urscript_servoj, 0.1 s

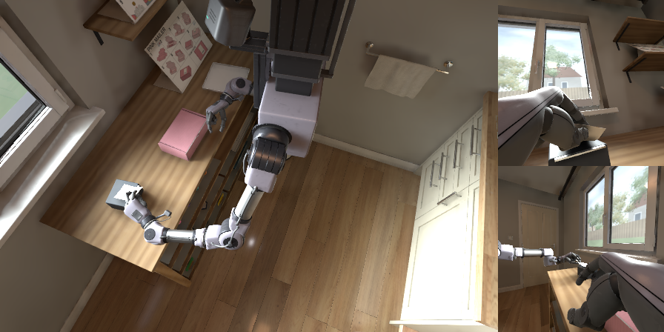R joints -17 9 134 72 -73 -17, 328 -69 153, -12 74 -67, 74 51 44, 25, tips 15 18 124, 23 74 126, 5 44 74, -11 40 66, -27 38 59. L joints 10 32 74 134 -44 -74, 587 302 115, 55 -71 -45, -63 0 -77, 0, tips 15 -42 123, 21 -52 125, 5 -58 124, -12 -43 56, -28 -40 51. Torso joints 659. Base. Camera -19 665 1286, 12 -45 -88, -97 -22 -2
servoj([-0.3036, 0.1589, 2.3433, 1.2554, -1.2761, -0.2898]) # right
rq_move(188) # right
set_thumb([0.015, 0.018, 0.124]) # right
set_index([0.023, 0.074, 0.126]) # right
set_middle([0.005, 0.044, 0.074]) # right
set_ring([-0.011, 0.040, 0.066]) # right
set_little([-0.027, 0.038, 0.059]) # right
servoj([0.1789, 0.5560, 1.2958, 2.3337, -0.7641, -1.2979]) # left
rq_move(255) # left
set_thumb([0.015, -0.042, 0.123]) # left
set_index([0.021, -0.052, 0.125]) # left
set_middle([0.005, -0.058, 0.124]) # left
set_ring([-0.012, -0.043, 0.056]) # left
set_little([-0.028, -0.040, 0.051]) # left
set_torso([0.659])
set_base([0.000, 0.000, 0.0000])

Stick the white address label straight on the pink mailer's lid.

servoj([-0.3040, 0.1575, 2.3433, 1.2543, -1.2767, -0.2904]) # right
rq_move(189) # right
set_little([-0.027, 0.037, 0.060]) # right
servoj([0.1160, 0.6174, 1.4484, 2.3393, -0.6800, -1.2141]) # left
set_thumb([0.016, -0.047, 0.121]) # left
set_index([0.020, -0.045, 0.122]) # left
set_middle([0.005, -0.057, 0.124]) # left
set_little([-0.027, -0.040, 0.050]) # left
set_base([0.000, 0.000, -0.0001])
